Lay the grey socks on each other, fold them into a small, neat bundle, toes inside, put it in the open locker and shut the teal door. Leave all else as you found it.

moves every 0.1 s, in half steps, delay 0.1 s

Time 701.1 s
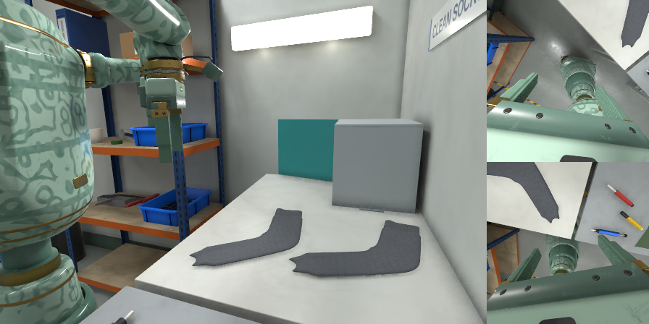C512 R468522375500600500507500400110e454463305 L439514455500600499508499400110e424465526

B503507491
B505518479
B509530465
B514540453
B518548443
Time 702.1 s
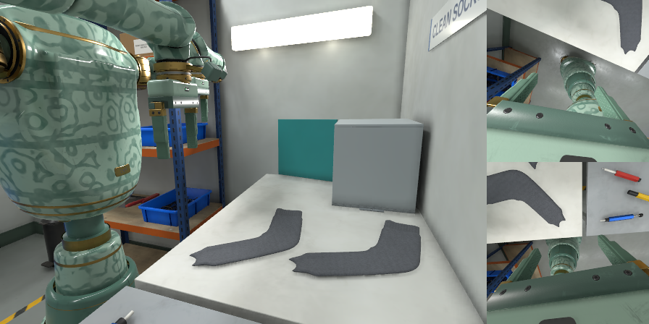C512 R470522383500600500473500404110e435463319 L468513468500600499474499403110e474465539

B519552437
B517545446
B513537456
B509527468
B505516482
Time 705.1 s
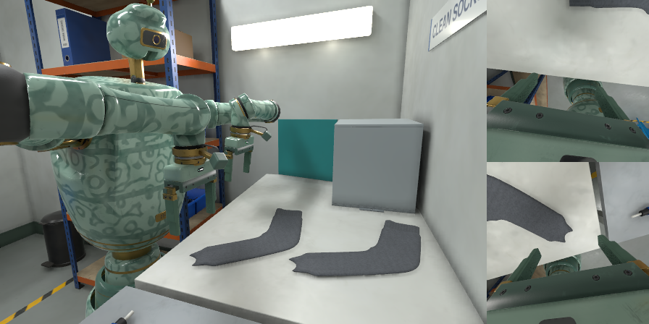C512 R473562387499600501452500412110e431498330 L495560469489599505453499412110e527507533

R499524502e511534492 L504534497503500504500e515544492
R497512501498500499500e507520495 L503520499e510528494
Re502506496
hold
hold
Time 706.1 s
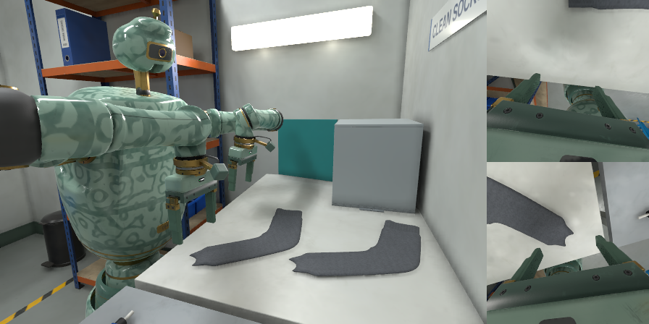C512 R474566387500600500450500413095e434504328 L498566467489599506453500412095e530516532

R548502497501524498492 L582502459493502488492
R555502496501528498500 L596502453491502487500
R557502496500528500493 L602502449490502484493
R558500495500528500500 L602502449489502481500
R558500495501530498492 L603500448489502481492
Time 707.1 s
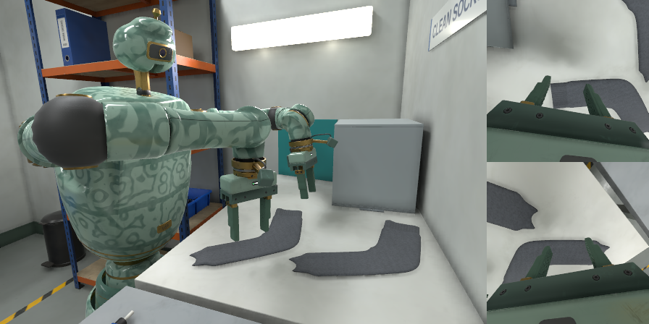C512 R504568384499600500414499449057e449507337 L551568442516598489449499414057e533513521

R558512495499530497492 L606512456489502481492
R557512496499528497500 L606512456489500481500
R557512496501528498493 L606510456489500481493
R558514495500530500500 L606510456489502481500
R558514495500530500496 L606512456486502482496
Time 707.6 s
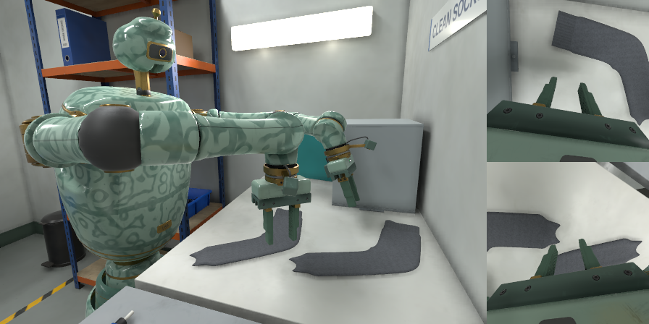C512 R520571383500600500403500475042e457510345 L579571430531593481448500415042e535517509

R555512496501528498500 L602512458488502483500
R550512497499524497500 L594510461490502484500
R537508498499518497500 L568508469491502487500
R525504499498512499500 L545504480494500490500
R512500499500506500500 L522500491496500494500e497498479
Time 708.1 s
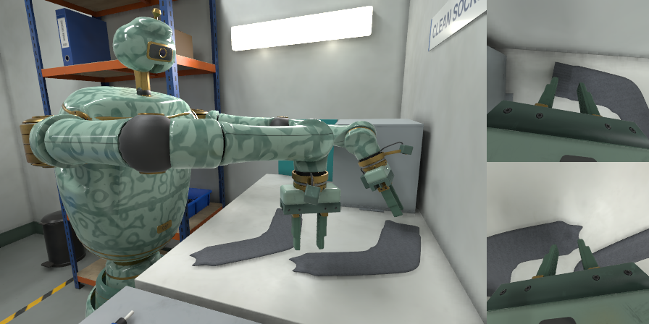C512 R533575381500600500400500497038e465513356 L603574421541587473446500416038e534522493

hold
hold
hold
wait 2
L498498499
L496496498
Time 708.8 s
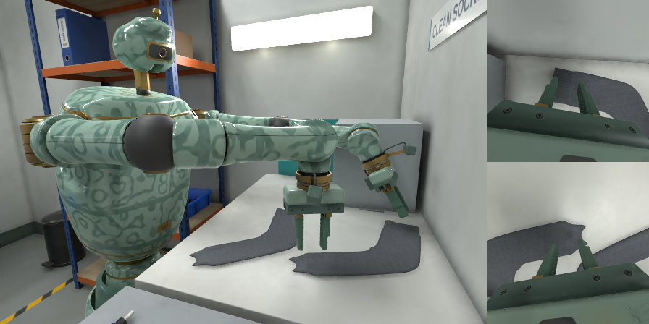C512 R534575381500600500400500499038e466513357 L605574420543586472446500416038e533522490

hold
L499498502
hold
hold
R497510501 L498510504500498500500
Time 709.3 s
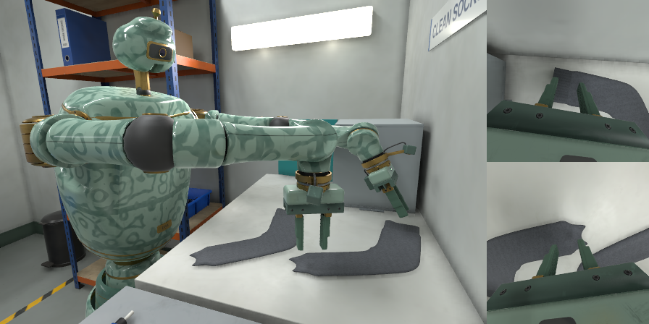C512 R534575381500600500400500499038e466513357 L605574420543586472446500416038e533522490

R495522502 L500522509
R495536502 L502536510500498500500
R496542500 L501544507
R497538501 L498538504
R500526500499500497490 L497526501500500500490
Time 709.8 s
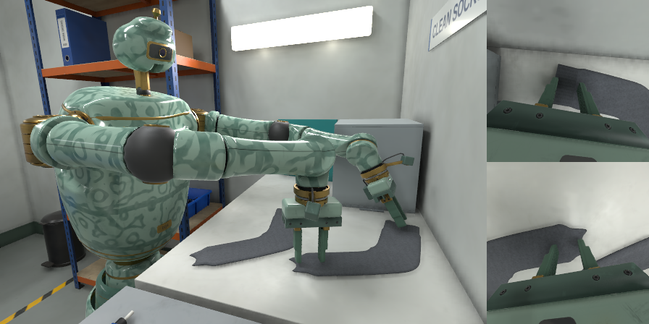C512 R533583381500600500400500499038e466518357 L605583422543586473447500415038e533525491

R502512501 L496512498
R506508501500500500490 L492508494500500500490
R511508501501500503490 L492508489
R512508499499500502490 L494508490502500501491
R512508499500500500491 L492508489
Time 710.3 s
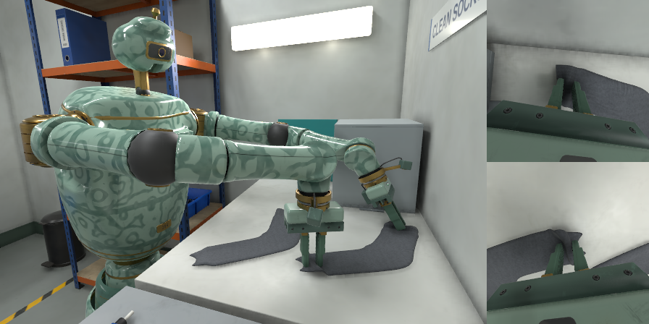C512 R535585381500600500400500499016e467519359 L604584420544585472447500415008e533527490

R512508499500500500492 L494508490501500503495
hold
R502508501500500500495
R502508501 L498506499
hold
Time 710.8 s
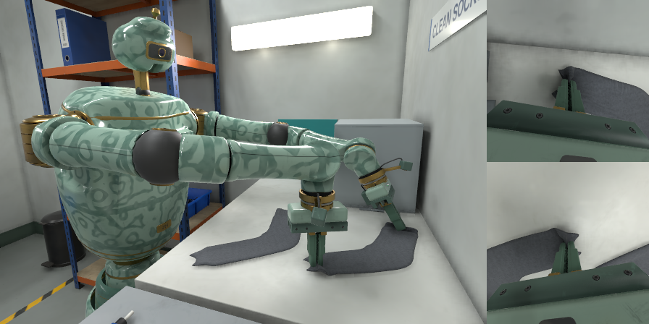C512 R536585381501600500400501499003e468520361 L603584419544586473447500415003e532527489

hold
hold
R497496501 L493496501
R493482501 L486480502
R484456501 L479454507
R477434502 L467432509
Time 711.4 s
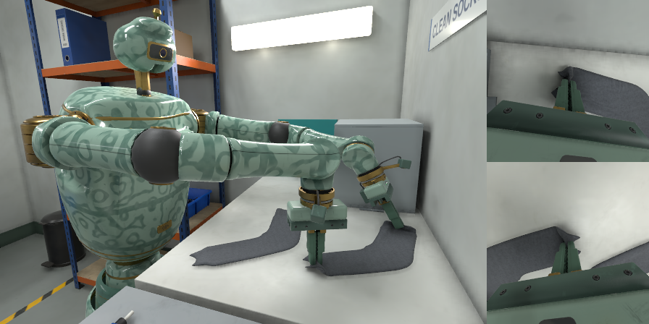C512 R536583381501600500400501499003e468519360 L601582419544586473447500415003e533526491

R469428500499496502500 L455428511500496500500
R461436497499492502500 L444436511500492500500
R451450492500488500500e466474455 L429450514502488501500
R440462487502484501500 L413460516502482501500
R432468485501480503500 L403470518502478501500
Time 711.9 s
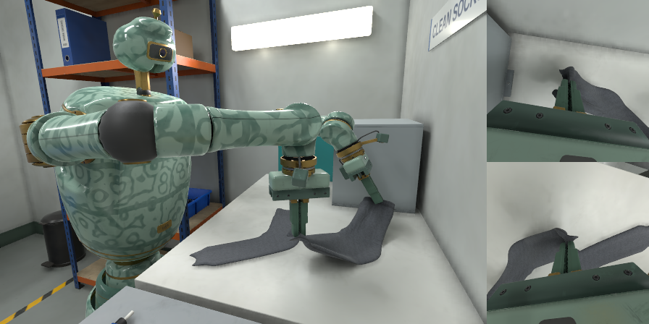C512 R525566380501600500400501492003e461508350 L586565422546586476454500411003e535515502

R427472485499478502500 L400472518502476501500
R426474484499478502500 L398474518502476501500e498476508
R427476485501478503500 L398476518502476501500
R431484496501482503500 L404484525502478501500
R434492508499486502500 L411494533502484501500
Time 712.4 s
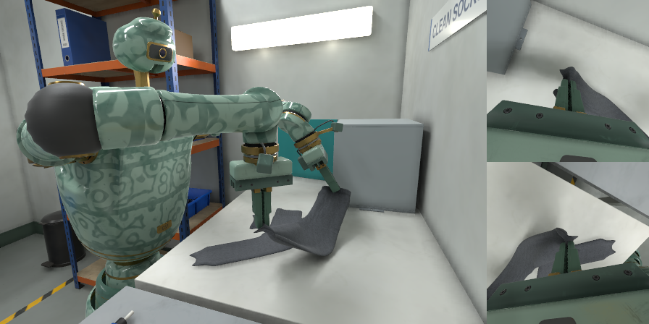C512 R507559377501600500404501473003e448503337 L559558426550585486473500404003e534508507

R437504525500490500500 L425506541502490501500
R443514539 L438516546
R458516535 L458516537
R473512525 L474512525
R488506512 L488506512500498500500
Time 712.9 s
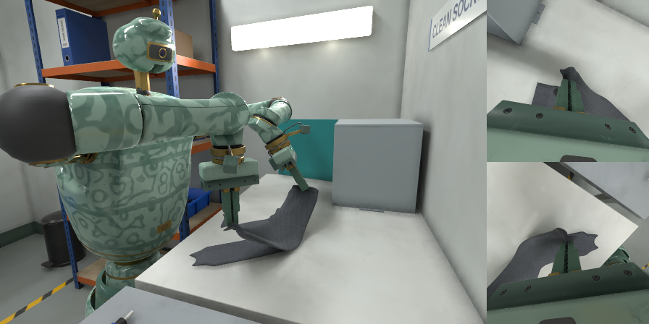C512 R492561384501600500405501468003e442504333 L543560436550586489479500402003e534505511

R496502503
hold
hold
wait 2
R492510507499498502500 L493508510
R484520515 L487520518
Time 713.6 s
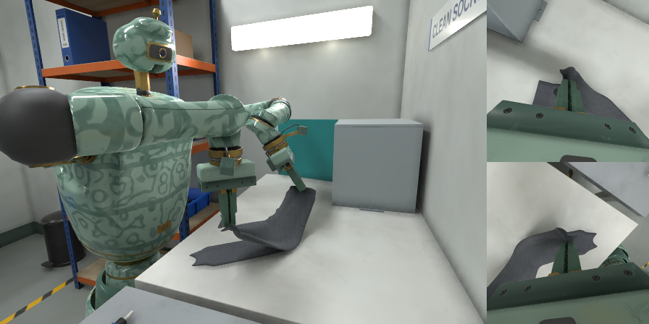C512 R491562385500600500405501468003e442505333 L542561437551586489479500402003e534505512

R475532524 L480532528
R471540528 L473540533
R472544526501498498500 L474544532
R476546522 L477546524e499510506
R483548516 L478548518e499502497
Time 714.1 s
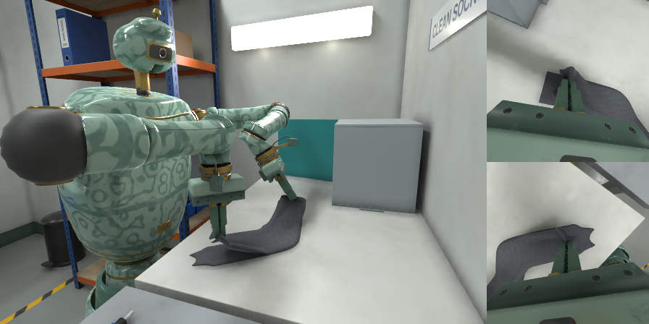C512 R485572391500600500406501466003e443510333 L536571445551586489479500402003e534510517

R488546512e505536503 L481546513e499502493
R491538509 L484538510
R493528505500500500519 L491528509500500500519
R491512500 L497512510497502501500
R487502496501500498540 L502502514495504502540
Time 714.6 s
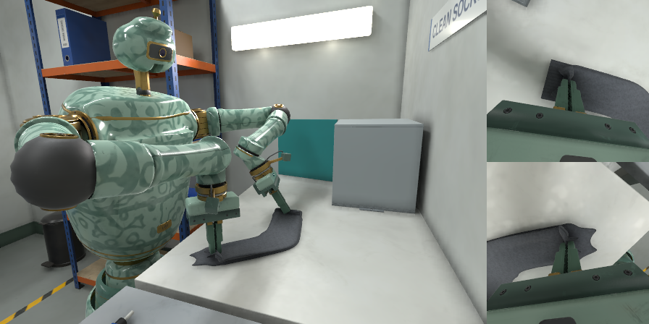C512 R482583394500600500406500466003e444518333 L532582448550586489479500402017e534512516

R483498494502500496540 L504498515493506501522
R485500495500500496540 L506500514493506501500
R490510497501500498540 L509510509
R496520500500500500515 L511520501e500502500
R500516500 L508516497
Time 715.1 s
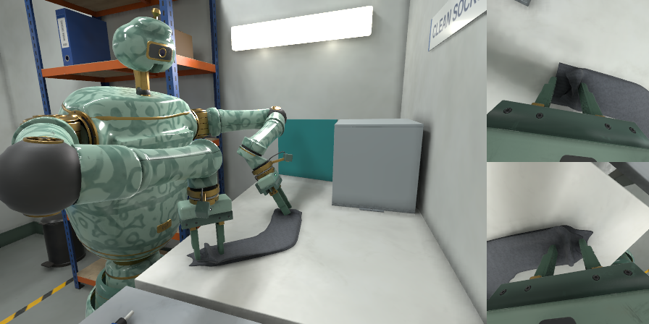C512 R479584393503600501406503466044e440519331 L534583451549586483475494403044e532514525

hold
R500510500
hold
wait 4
R505510503503500499490 L500508496497500501488
R510508503503500499490 L498508490496500503477
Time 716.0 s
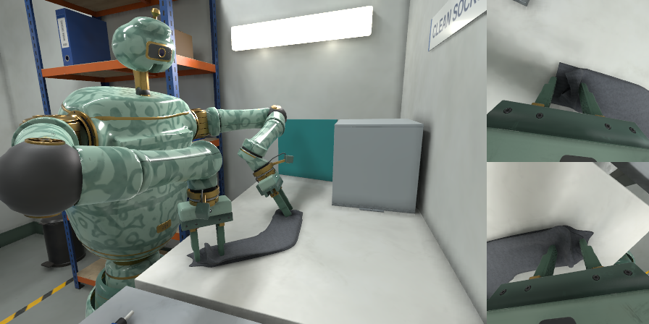C512 R479584393503600501406503466044e441520331 L534584451549585483475495403044e532513524

R513508504501500498490 L498508486496500505500
R515508505501500498490 L498506486495500502490
R513508504501500498490 L495506487495502502490
R513506504501500498490 L495506487496500503494
R510506503501500498492 L497506492496500503494
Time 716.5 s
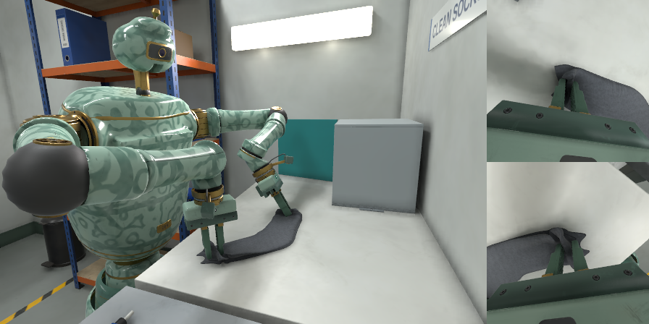C512 R482584394505600501406505466015e442520332 L533584447548585479475491404011e533514523

R504506500501500498493
L500506500
hold
hold
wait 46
R510492503501500503500 L500504500499500502500
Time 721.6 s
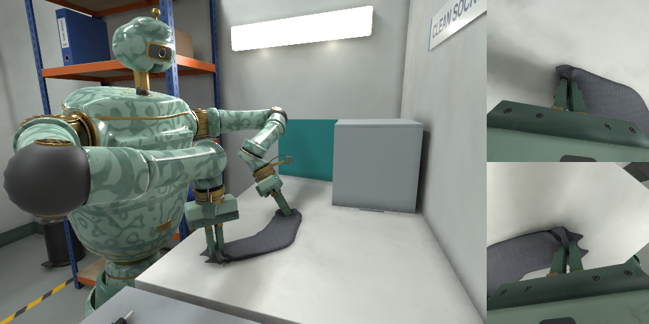C512 R483584394506600502406506466007e442520332 L533584446548585478475489404007e533515523

R519474507500500504500 L499502497497500501500
R530452512497498505500 L500498496495500502500
R539438516497498505500 L497494496492500503500
R549438519499494502500 L497492496487500505500
R558448523502486496500 L499492497482500505500
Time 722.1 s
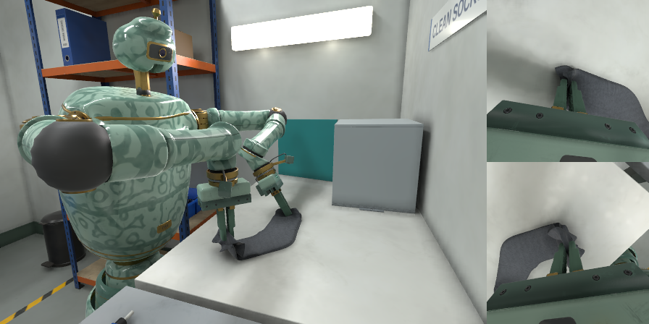C512 R491574397502600501406502465007e448514336 L533583446546585473475484405007e532515525

R567460526505478489500 L500492500478500505500e485504541
R572472530508472484500 L500494500478500505500e485498540
R571490541510470485495 L498494499484500506500
R568510548509470486500 L500498500489500504500e493492514
R563526553508472488500
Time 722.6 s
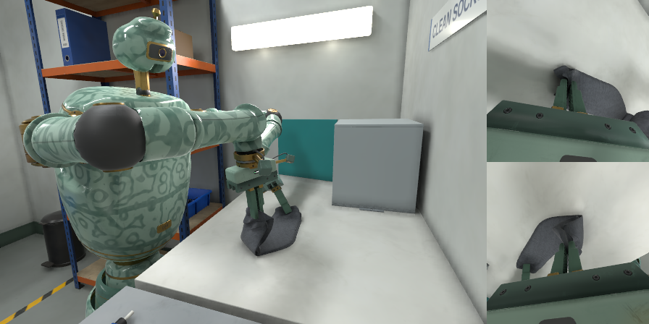C512 R509566405511599508417514445005e456509345 L533581445542581460476467409006e529516534

R557536552507474490500 L500498500
R544546543505484494500
R530552530503492495500
R519548520
R511536514
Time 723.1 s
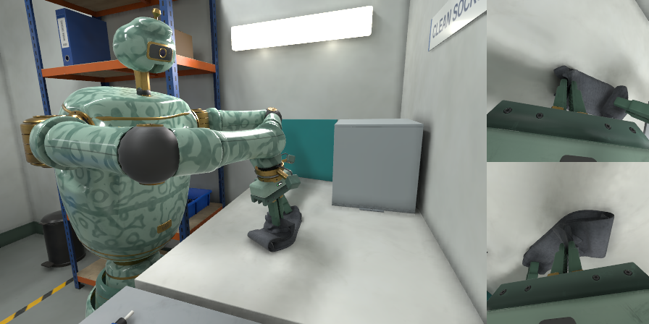C512 R522578416515598514428521434005e465517355 L533581445542581458476466409006e529515535

R505518507
R501506503500500500500
hold
R498500499
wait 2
R500500500500500500525
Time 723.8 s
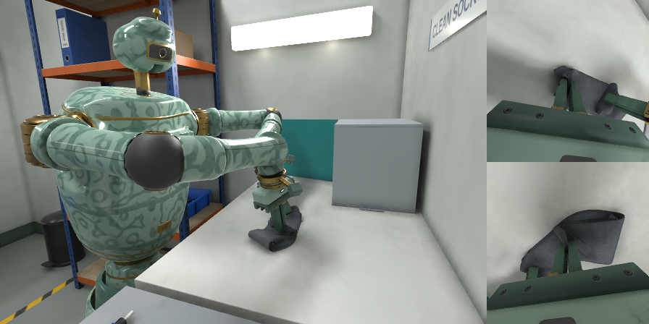C512 R523581417515598514428521434005e466520357 L533581445542581458476466409006e529515535

hold
hold
hold
R496490498
R493472497
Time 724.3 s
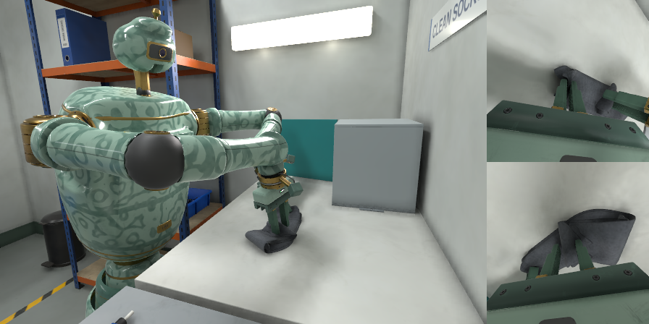C512 R523581417515598514428521434030e466520357 L533581445542581458476466409006e529515535

R485452486 L498496499501500498500
R475438473 L497492496504500497500
R462436455e465468452 L494482488508500497500
R447446435e448476437 L493472481514500498500
R441456420 L491468478517500497500
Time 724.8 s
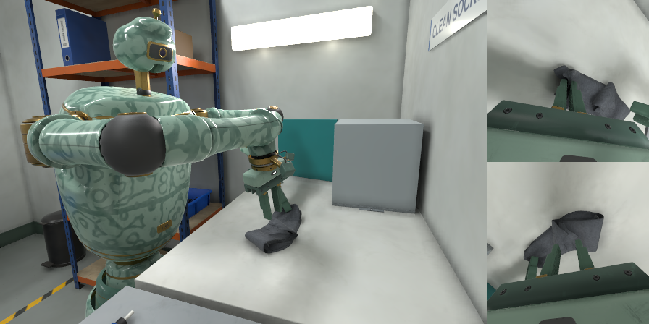C512 R516567410516598514428521434030e461513350 L533579444543582462476470408006e530513532

R437458414 L489466477518500495500
R436460416499500502509 L490466475518502495500
R434464415496500503500 L490464471518504495500
R433470412494500508515 L488466461519512493500
R432476412489500513500 L486470451517520493500
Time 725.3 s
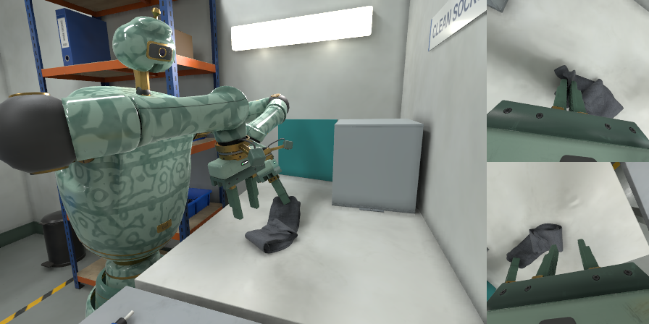C512 R499556387515598513428520434049e441506332 L530570436546585475472487405006e533502515

R430480411486500515510 L484472446517524493500
R431482409486500515500 L482472445517524493500
R438482417489500514500 L480476446517526493500
R448486433489500513500 L473484449517528493500
R465490457491500509500 L466496455516530490500
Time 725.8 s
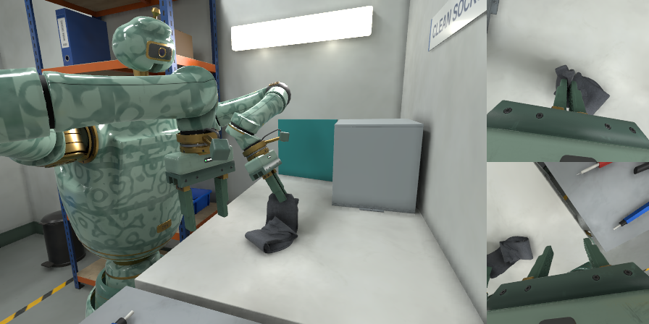C512 R482551364503600503426504432059e421500324 L526563421547585478451505413006e531493497

R485496481 L457510459514532489500
R495498496 L454520462514532489500
L452526466515528487500e480506431
L457534470512520488500e479510432
L467546475511510490490e478518434
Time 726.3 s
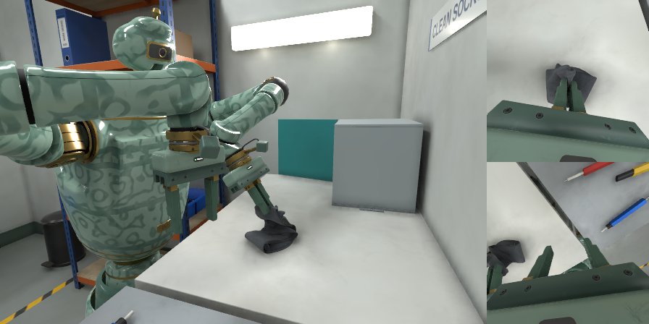C512 R479550360500600500426500432059e417498323 L514567411550583477431523431006e526491478

L477546484508504493500
L483538490505502494500
L487524494504500497528
L495510497
hold
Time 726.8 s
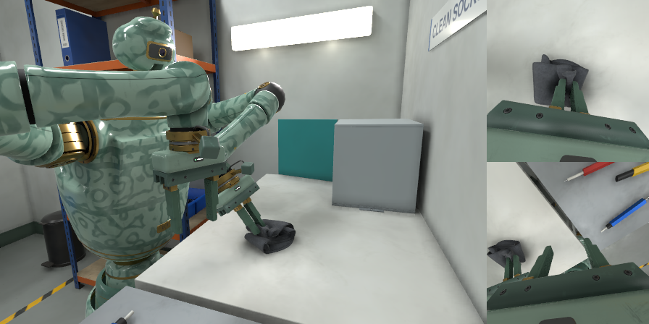C512 R479550360500600500426500432059e417498323 L509577407554582480430531435026e521495465

hold
L498492499497502501500
L496480498496502505500
L496468503491500509538
L497456510486500515500
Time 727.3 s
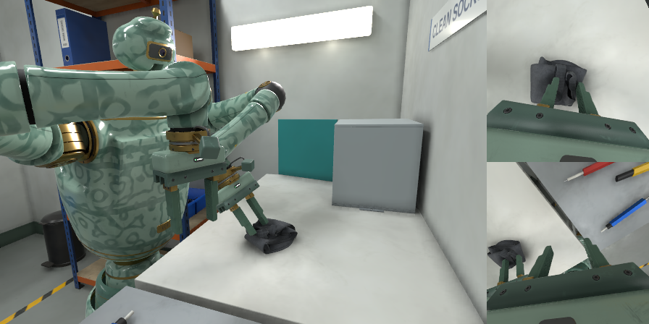C512 R479550360500600500426500432059e417498323 L509574407552583478429527435034e522495466

L500460527482500520540
L508476548480500524528
L510492554483500521500
L510500543488500516500
L506500525493500510500
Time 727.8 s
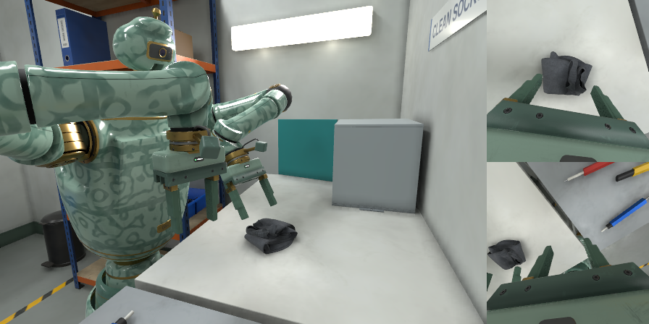C512 R479550360500600500426500432059e417498323 L510568416536586465427503432095e531495488

hold
hold
hold
hold
L507510495
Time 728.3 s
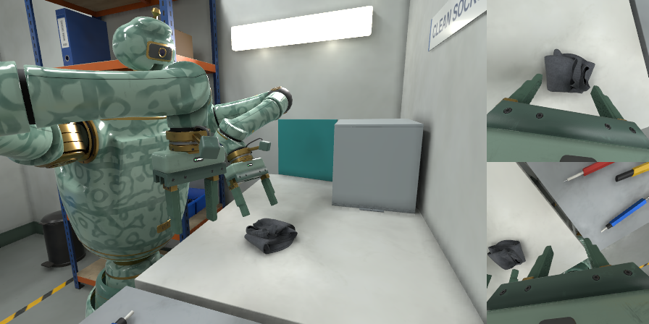C512 R479550360500600500426500432059e417498323 L511568418534587463426500432095e532497495

L513520486
L519532478
L522540473
L518544477
L511544486
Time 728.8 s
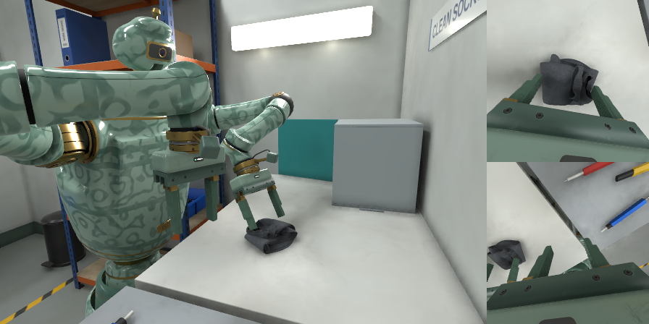C512 R479550360500600500426500432059e417498323 L515576413534587463426500432095e533502492

L508536493
L504524495
L501512498
L499506502500498500500
L501504503500498500477
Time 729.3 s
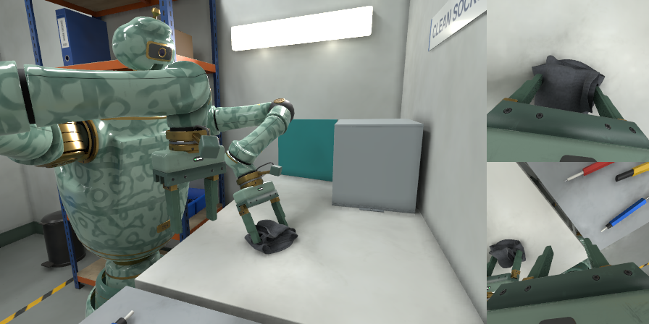C512 R479550360500600500426500432059e417498323 L517583412534586463426500432095e533507489

hold
hold
hold
hold
hold
L499504502503500499490
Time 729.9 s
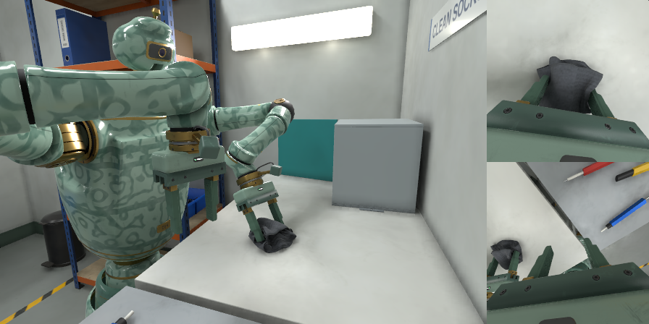C512 R479550360500600500426500432059e417498323 L517583412534586463427499432072e533508490

L499502502503500499490
L499502502502500501490
L501504503502500501490
L501504503500500500497
hold
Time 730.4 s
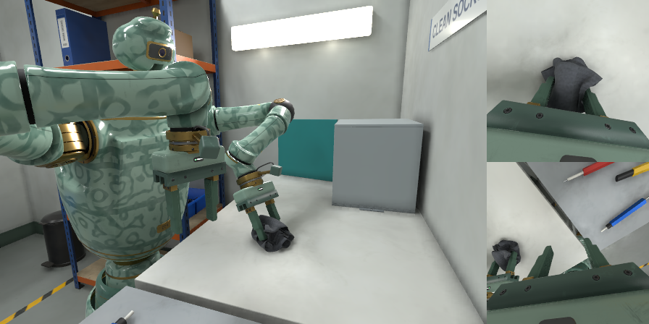C512 R479550360500600500426500432059e417498323 L517583412534587463427500432053e533507489

R500500500
L499502502503500499497
L499502502503500499490
L501502503502500501490
L501502503500500500490
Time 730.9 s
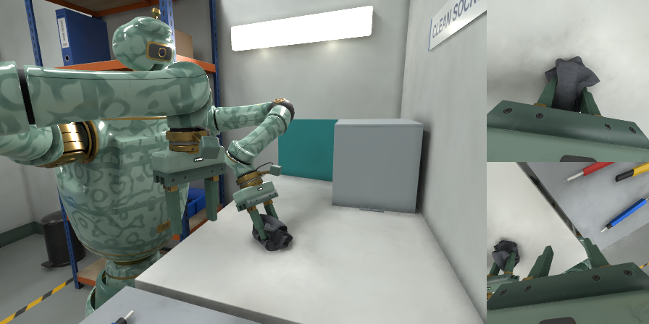C512 R479550360500600500426500432059e417498323 L517582412534586463426500432038e533507489

L501502503500500500490
hold
L499504502502500501497
hold
hold
